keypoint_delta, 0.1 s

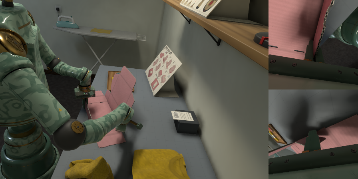R 12 658 768, 1 81 59, -16 58 -80, 0. L -222 677 931, 0 100 0, -92 1 -38, 3. Base. Camera 695, 6 49 87, 99 -11 0

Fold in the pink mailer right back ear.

R476500510512508487518506485 L501509499502500502493501499 B500500500
